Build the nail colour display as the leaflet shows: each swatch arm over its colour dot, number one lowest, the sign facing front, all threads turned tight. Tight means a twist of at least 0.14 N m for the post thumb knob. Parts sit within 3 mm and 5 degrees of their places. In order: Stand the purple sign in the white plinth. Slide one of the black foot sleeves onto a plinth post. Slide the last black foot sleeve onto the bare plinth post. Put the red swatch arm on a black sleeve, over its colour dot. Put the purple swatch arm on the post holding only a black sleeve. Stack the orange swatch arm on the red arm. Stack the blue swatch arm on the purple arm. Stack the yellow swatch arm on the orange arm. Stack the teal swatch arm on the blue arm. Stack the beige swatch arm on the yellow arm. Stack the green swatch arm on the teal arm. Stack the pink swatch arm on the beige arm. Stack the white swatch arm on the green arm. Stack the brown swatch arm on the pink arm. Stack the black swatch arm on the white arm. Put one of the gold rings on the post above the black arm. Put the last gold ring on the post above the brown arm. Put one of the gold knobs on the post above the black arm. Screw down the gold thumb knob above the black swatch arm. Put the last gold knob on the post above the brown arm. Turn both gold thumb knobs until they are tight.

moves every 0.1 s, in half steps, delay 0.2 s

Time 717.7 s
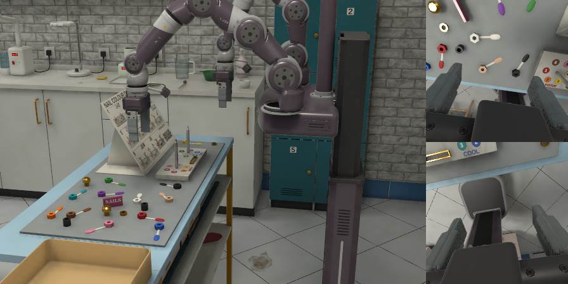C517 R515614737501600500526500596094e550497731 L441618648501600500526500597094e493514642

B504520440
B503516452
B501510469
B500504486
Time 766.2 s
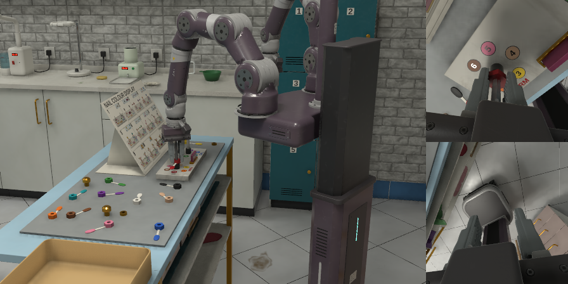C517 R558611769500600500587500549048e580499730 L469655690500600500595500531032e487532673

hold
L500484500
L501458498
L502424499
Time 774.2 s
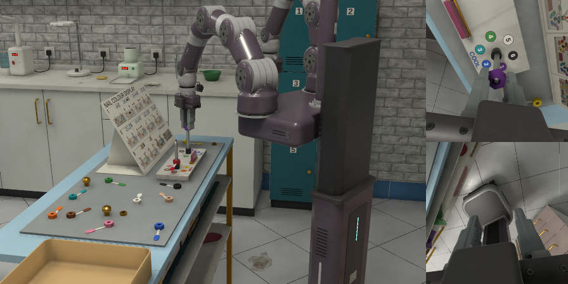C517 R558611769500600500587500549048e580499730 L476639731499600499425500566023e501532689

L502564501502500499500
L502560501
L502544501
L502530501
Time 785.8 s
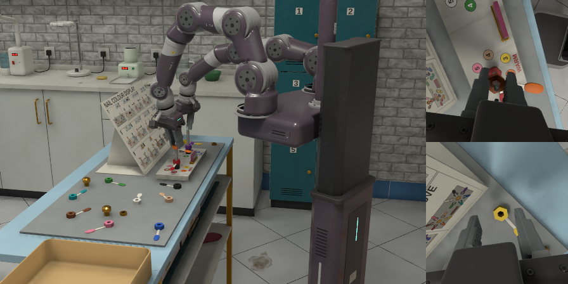C517 R470653781489599513575500567048e529564742 L470644691521595523576499435023e487530659

L501526498
hold
L502502499
hold
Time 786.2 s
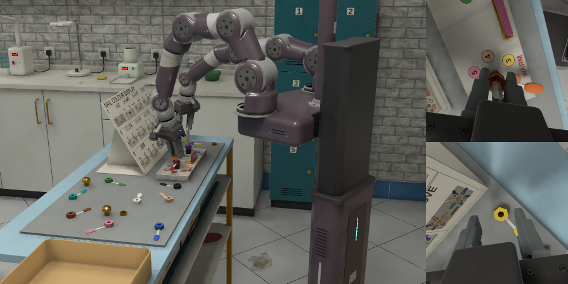C517 R470653781489599513575500567048e529564742 L470652691521595524576500435023e484534661

hold
hold
L501498498500500500513
hold
hold
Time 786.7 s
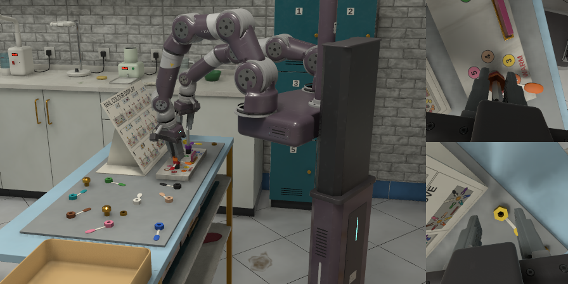C517 R470653781489599513575500567048e529564742 L470652691520595524576500435035e485534661

hold
L504486501
L504462501
L502432499
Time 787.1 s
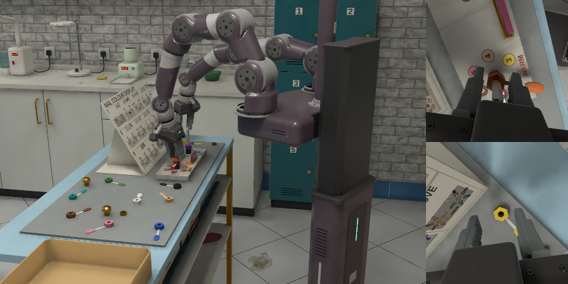C517 R470653781489599513575500567048e529564742 L470651691520595524576500435036e485534661

L502406499
L498406479498498501503
L486426443495498503500
L474456413493498504505
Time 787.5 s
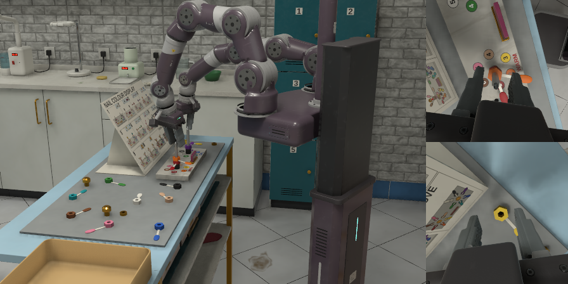C517 R470653781489599513575500567048e529564742 L469635690519595524576501435036e491521656

L468480392492496506500
L466496383490494505503
L467500379490494505500
L471504381490496505500
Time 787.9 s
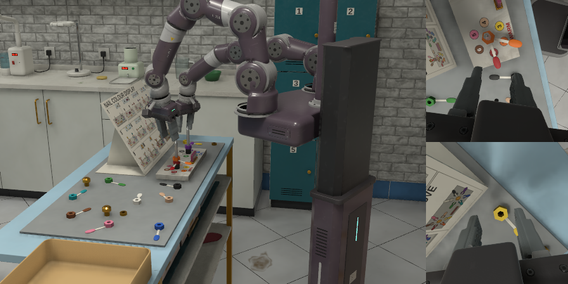C517 R470653781489599513575500567048e529564742 L463629669515597520578501438044e491515645

L476508380489496507500
L483516378488496507503
L490522380488494507500
L498528382489494507500
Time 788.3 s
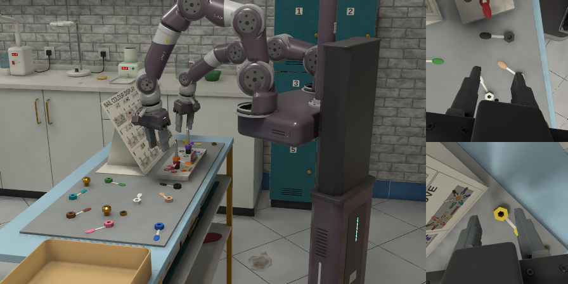C517 R470653781489599513575500567048e529564742 L457631645510598515580501440047e489515633

L506534383489496507500
L514540383488496507500
L519544387488496505500
L523546388490496505500
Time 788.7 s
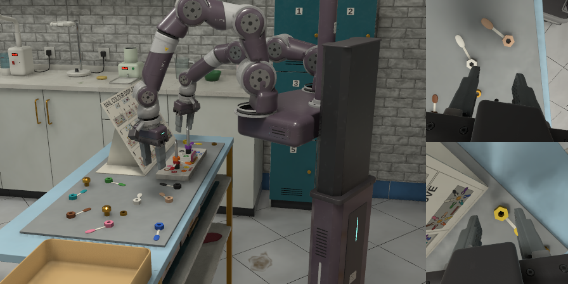C517 R470653781489599513575500567048e529564742 L458638621506599509582501443047e487519621

L523546388489496507500
L522546392488494507500
L520546398488494505500
L518544418491496503500
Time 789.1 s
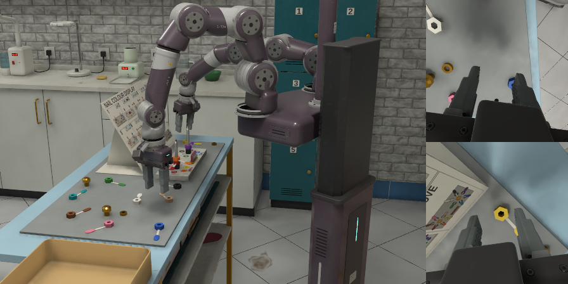C517 R470653781489599513575500567048e529564742 L462648598502600504584501446047e487526608

L514542446
L508530473
hold
L503502497498500501500
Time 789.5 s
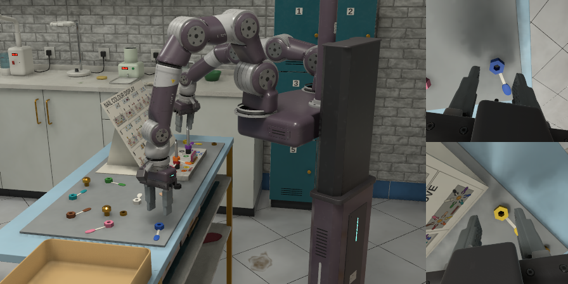C517 R470653781489599513575500567048e529564742 L464656586500600501585500447047e486534599

hold
hold
L502518501500500500490
L499538502500500500489
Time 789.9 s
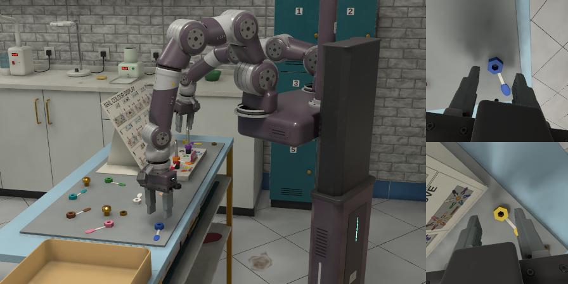C517 R470653781489599513575500567048e529564742 L464657585500600500585500447047e486534599

L499544502
L499538502
L502524501
L502512501
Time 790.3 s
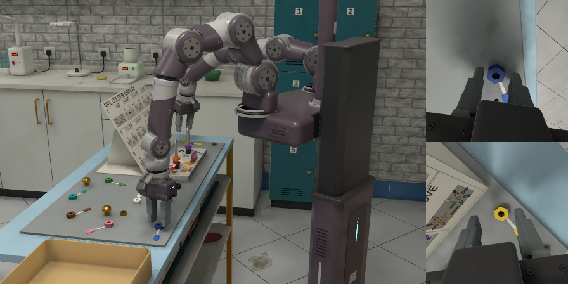C517 R470653781489599513574500567048e529564742 L464666586500600500585500447036e483541598

hold
hold
L504498499499500502482
hold
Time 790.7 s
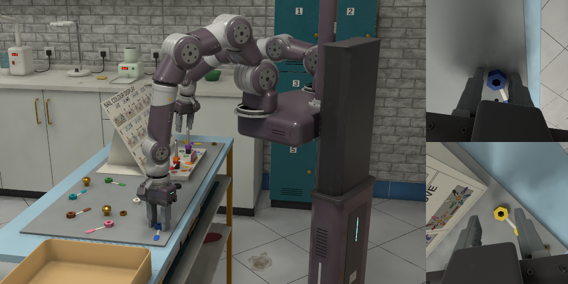C517 R470653781489599513575500567048e529564742 L464667586500600500585500447036e482543598

hold
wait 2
L500496500500500500494
hold
L502498501
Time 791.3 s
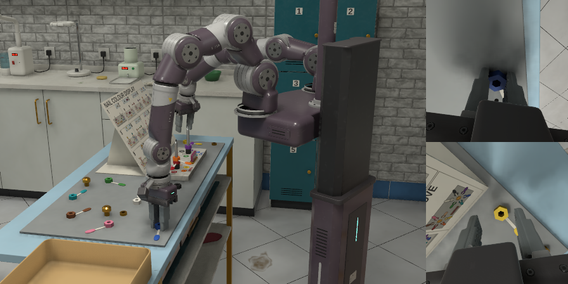C517 R470653781489599513575500567048e529564742 L464667586500600500585500447023e482543597

hold
L504494501
L504476507500496500500
L505456518500492500500
L508444548500482500500
